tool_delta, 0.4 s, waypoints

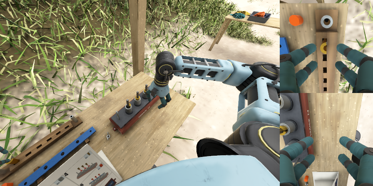R 88 427 302, 0 100 0, 72 0 -69, 44, tips 19 -30 131, 19 31 131, -19 31 131, -19 -30 131. L -653 566 63, 0 100 0, -72 0 69, 34, tips 19 25 131, 19 -25 131, -19 -25 131, -19 25 131. Base. Camera 678, 0 77 64, 100 0 0

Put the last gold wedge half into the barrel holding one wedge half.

R500500500500500500499t500500500i500500500m500501500r500500500 L499499539501501500484t500491500i500508500m500507500r500492500 B500500500
